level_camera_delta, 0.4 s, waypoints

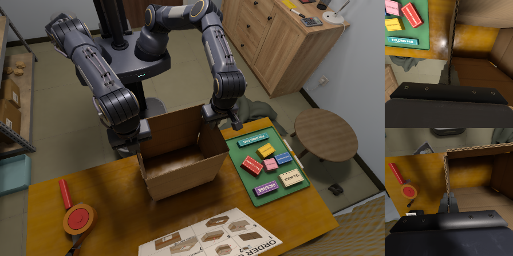R -140 607 287, 0 100 0, 93 0 36, 2. L 120 624 400, -3 100 6, -93 -1 -36, 3. Base. Camera 918, 6 85 52, 100 -7 0

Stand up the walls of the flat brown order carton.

R500501500500500500540 L499502500502500500540 B500500500
